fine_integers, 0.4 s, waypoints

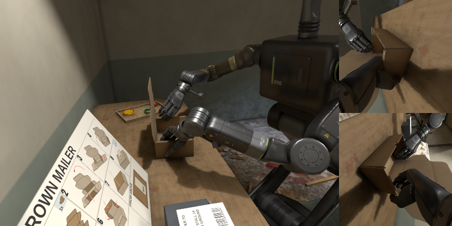R 467 -322 877, 62 -28 -73, 43 90 2, 27, tips 14 28 123, 22 69 125, 4 70 125, -13 70 121, -27 71 110. L 555 -108 828, 58 -24 -78, 49 87 10, 3, tips 18 -43 122, 22 -62 124, 4 -60 125, -13 -57 121, -27 -60 109. Base. Camera 809 522 1277, -36 -85 -39, -91 42 -6
46702,-32156,87726,5336,23412,-1874,2663,1377,2760,12334,2193,6882,12481,450,6964,12455,-1286,6973,12130,-2730,7123,10976,55485,-10790,82804,6714,23696,-994,305,1810,-4312,12233,2194,-6216,12390,444,-6017,12473,-1251,-5729,12129,-2684,-5978,10895,0,0,0

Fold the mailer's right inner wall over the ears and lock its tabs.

44494,-33258,90043,10323,24330,-1657,8375,1454,-354,12404,2112,9765,12553,447,9792,12522,-1237,9552,12197,-2775,9778,10590,55493,-10777,82652,6733,23687,-979,83,1831,-6821,10918,2042,-4277,11573,451,-5381,12203,-1222,-5441,12032,-2693,-5970,10896,0,2,2
